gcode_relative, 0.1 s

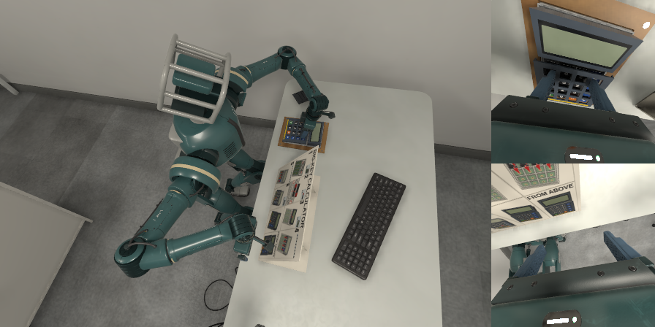R 277 -365 186, 0 0 -100, 0 -100 0, 110. L 381 233 43, -21 0 -98, 1 -100 0, 64. Base. Camera 423 -514 1134, -22 41 -88, 96 26 -12

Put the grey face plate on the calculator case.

T2 G91 G1 X-0.1 Y0.0 Z-1.7 A0.1 B-0.2 C0.0 S78.3
